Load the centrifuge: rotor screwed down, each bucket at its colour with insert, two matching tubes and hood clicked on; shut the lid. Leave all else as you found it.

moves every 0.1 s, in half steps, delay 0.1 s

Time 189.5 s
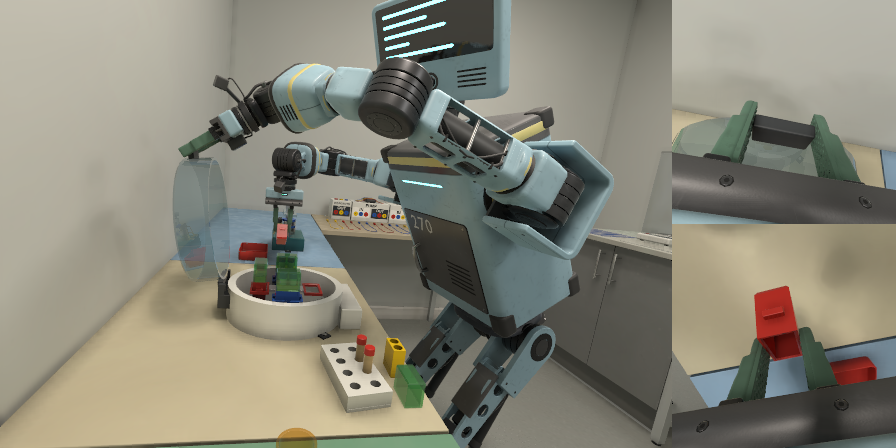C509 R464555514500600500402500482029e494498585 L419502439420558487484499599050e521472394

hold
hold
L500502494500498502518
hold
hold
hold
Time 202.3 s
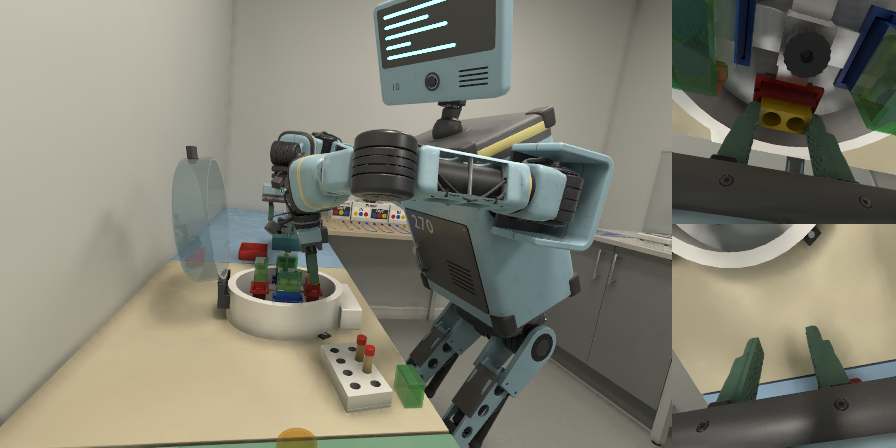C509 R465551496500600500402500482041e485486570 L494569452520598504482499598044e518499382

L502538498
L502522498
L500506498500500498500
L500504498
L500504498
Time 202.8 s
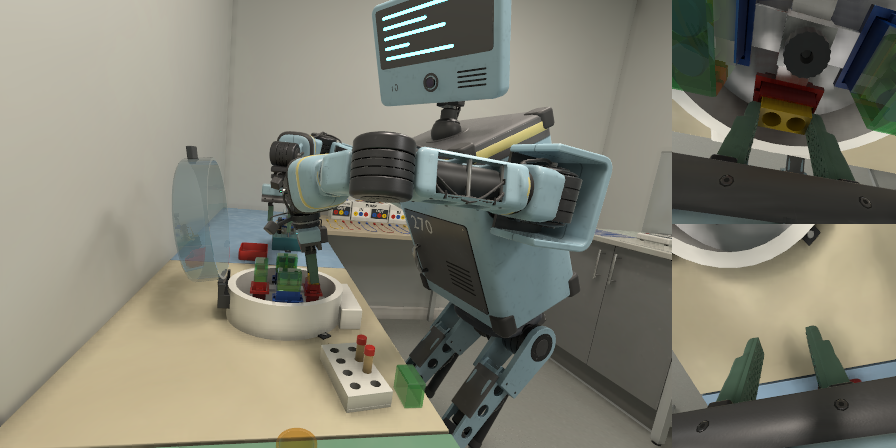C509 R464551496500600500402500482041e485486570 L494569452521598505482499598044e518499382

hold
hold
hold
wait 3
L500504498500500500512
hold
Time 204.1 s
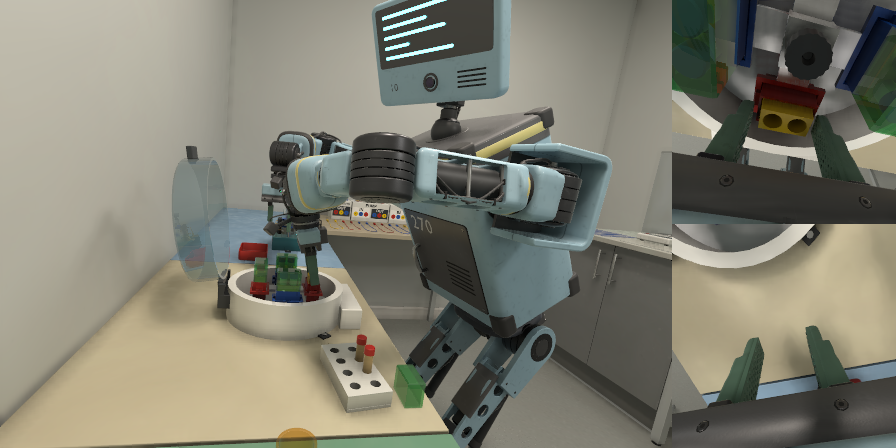C509 R464551496500600500402500482041e485486570 L494568452521598505482499598056e518499382

L504452490500494500500
L511446477498486502476
L522466453498472504500e527464445
L533494428498458506500
L540512406496446508500
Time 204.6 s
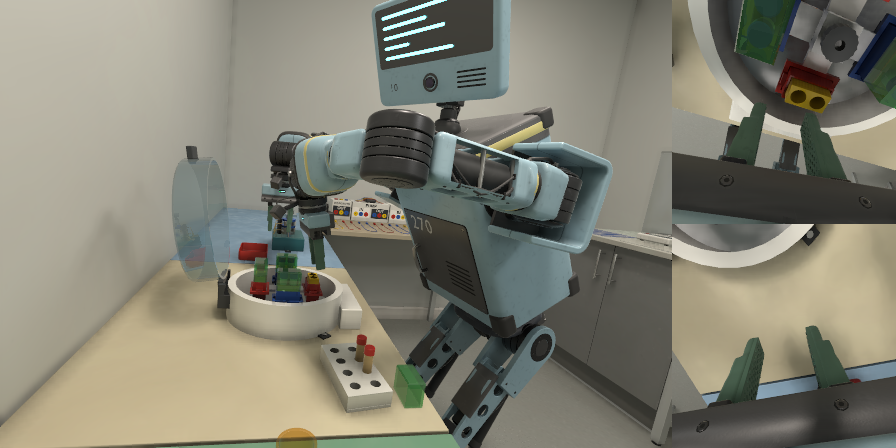C509 R464551496500600500402500482041e485486570 L499559442517598507463500593032e524492370

L545518396494440510500
L547520392492438508500
L547520392492438506500e584490412
L547520392490438506500
L547520394490438506500
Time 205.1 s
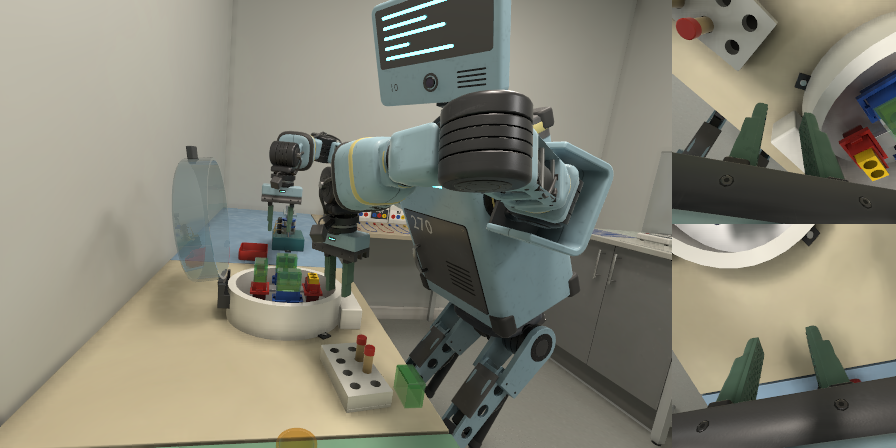C509 R464551496500600500402500482041e485486570 L510563416506600508422499562032e541490349

L546518402490444504500
L538514414490452502500e578502454
L527510439492466500500
L516506463496480500500
L507504484498490500500
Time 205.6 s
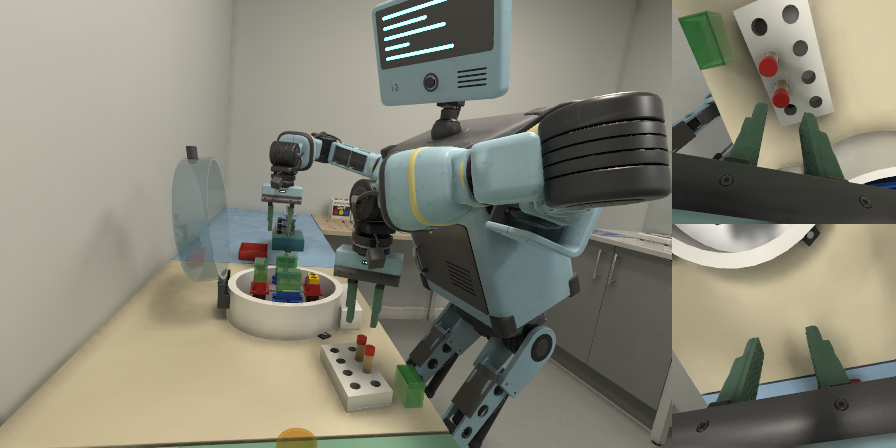C509 R464551496500600500402500482041e485486570 L520567394500600502403500524032e562491334

hold
hold
hold
L500514500
L500528500
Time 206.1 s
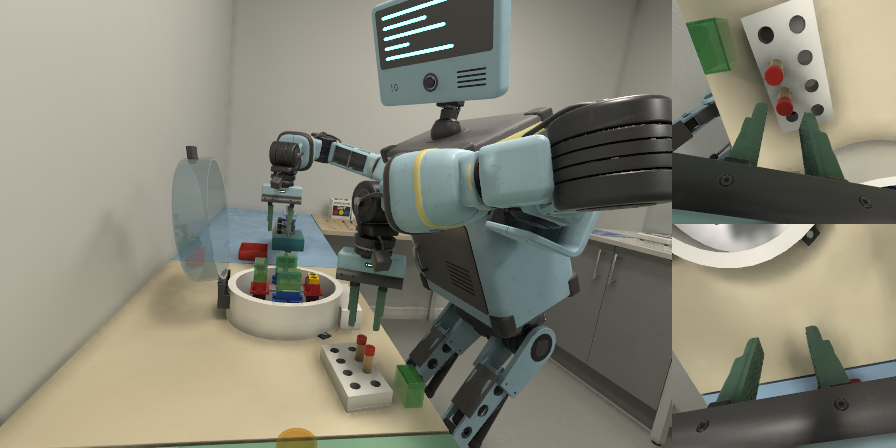C509 R464551496500600500402500482041e485486570 L520569393500600501402500521032e564492333

L500538500
L498540500
L500530500
L500516500500500500482
hold
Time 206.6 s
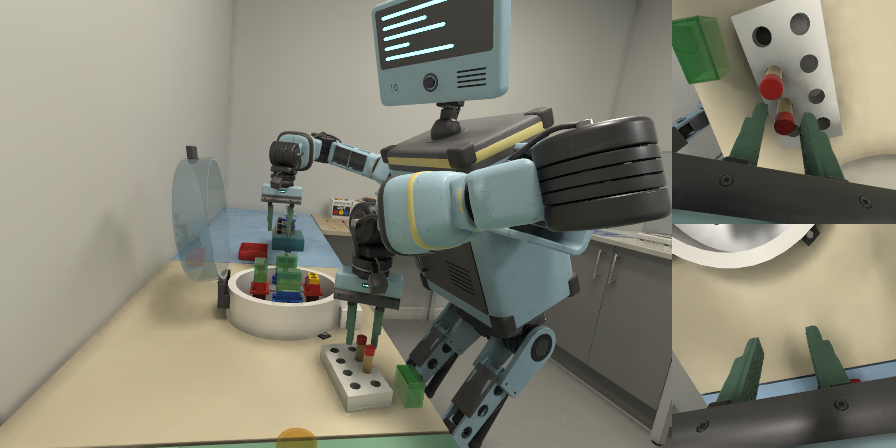C509 R464551496500600500402500482041e485486570 L520577393500600501402500521025e562496333

hold
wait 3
L500494500
L500482500
L500466500
L500442500e510466500
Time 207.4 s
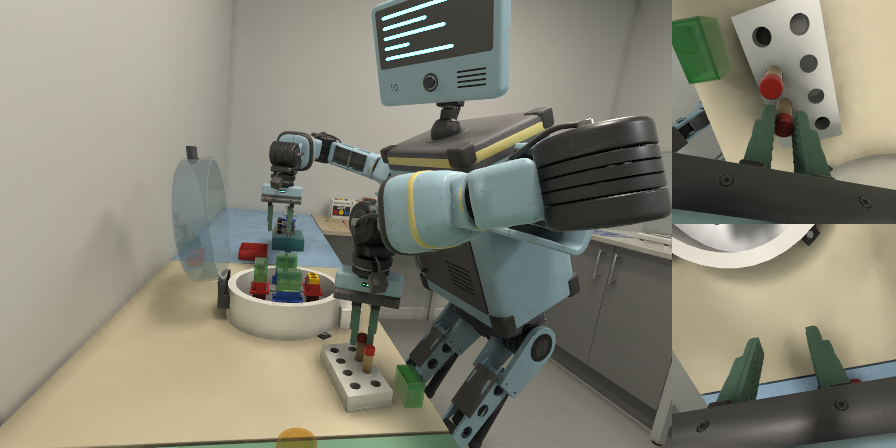C509 R464551496500600500402500482041e485486570 L520574393500600501402500521017e563495333

L498424504500502500500e510458504
L489436525500506500500e487462513
L478462547500510498500
L463476576500514500500
L453480600500518500500
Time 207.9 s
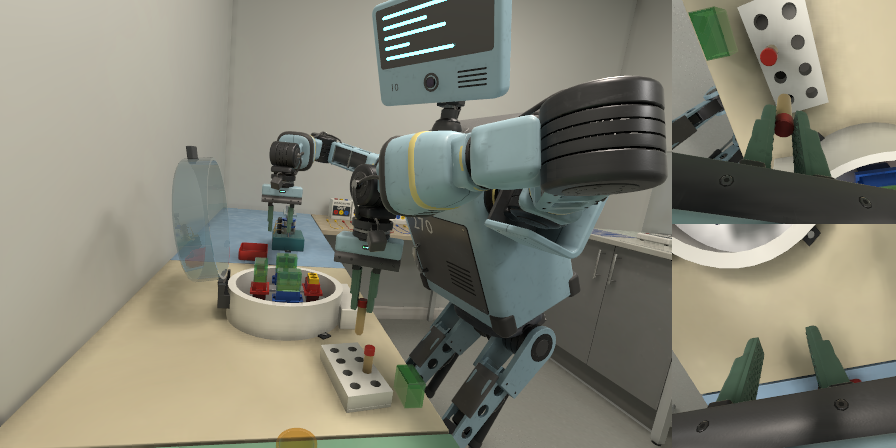C509 R464551496500600500402500482041e485486570 L517560400501600501404500526017e555486339

L449482612500522500500e396480583
L447480613502524500500e408480586
L449480612502522500500
L449480612502522500500
L451482606500522502500
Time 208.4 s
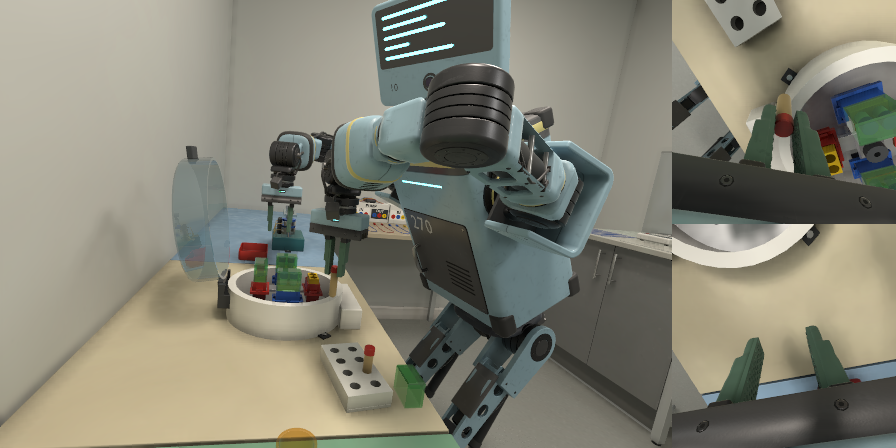C509 R464551496500600500402500482041e485486570 L504555427501600501410501543017e535482357

L456484594500518502500e450498586
L469488569502514500500e467498566
L482492543502508500500e482498541
L491496518
hold
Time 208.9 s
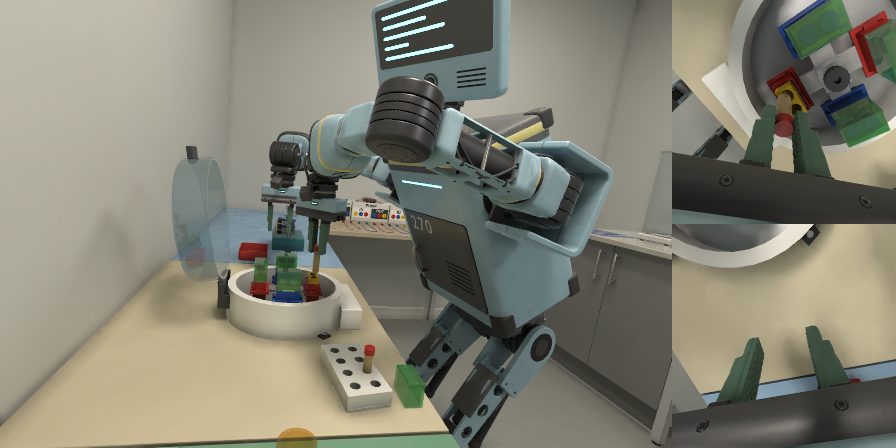C509 R464551496500600500402500482041e485486570 L495551449501600501417501556017e522482378

hold
L500500498500502500500
hold
hold
L502510498498500502500
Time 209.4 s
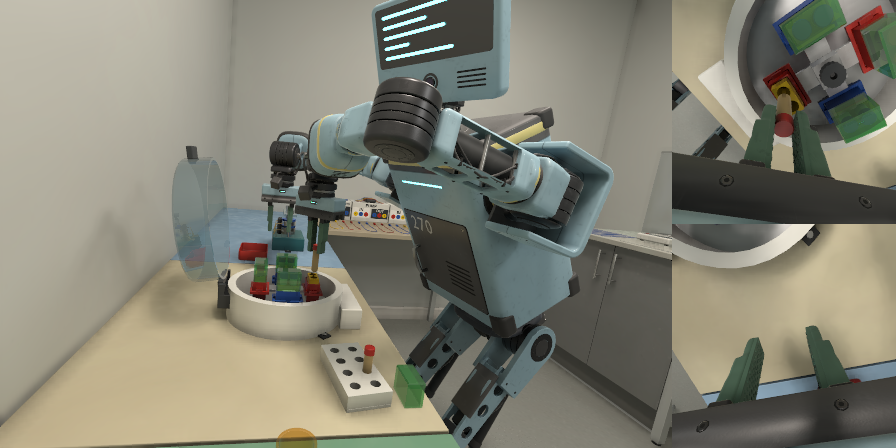C509 R464551496500600500402500482041e485486570 L494551449501600501418500557017e522482378

L502520496498500504500
L502526498
L500528500
L500536500
L500542500
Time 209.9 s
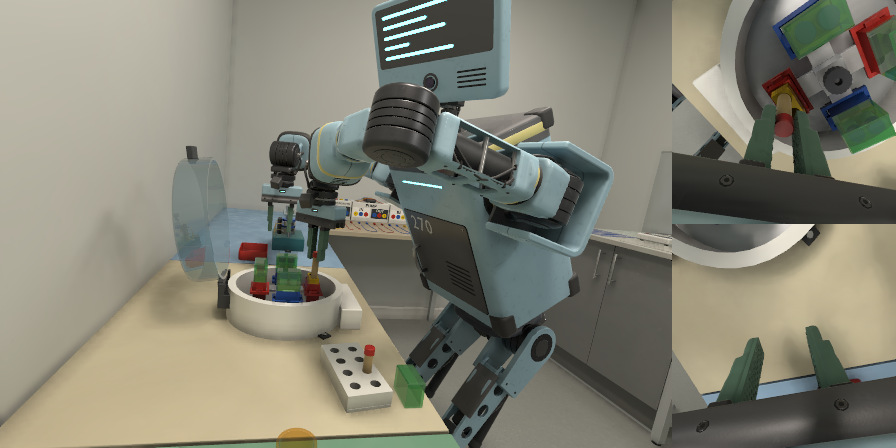C509 R464551496500600500402500482041e485486570 L495556449499600500418499557017e522484378

L500536500
L498526500
L500516498
L500510500
hold
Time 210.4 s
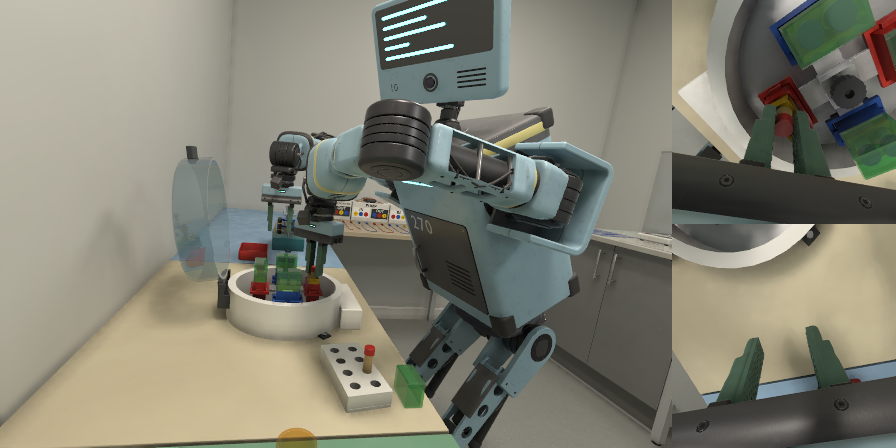C509 R464551496500600500402500482041e485486570 L495565449499600501418499557017e520489378

hold
L500502500500500500510
L500502500500500500508
hold
hold
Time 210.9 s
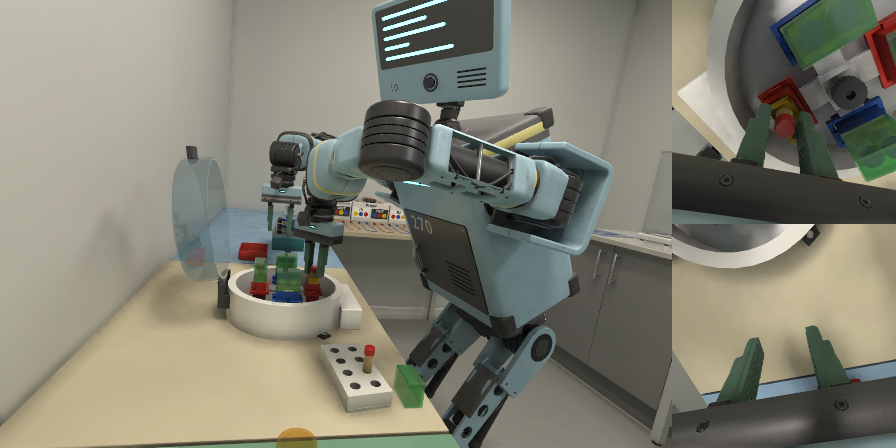C509 R464551496500600500402500482041e485486570 L494565449499600500418499557026e520490378

L500498500
L500484500
L500466500e504476500
L500444500e510462498
L502436496500502500507
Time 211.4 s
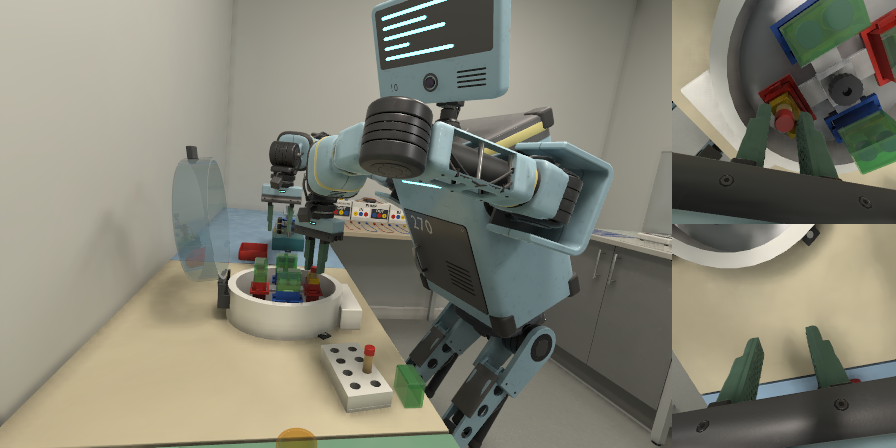C509 R464551496500600500402500482041e485486570 L494560449499600500418499557025e521485378

L509456482500512500500
L518484461500526500500
L529508433500544500500
L538522410498556498500
L545528396498566498500e558518407
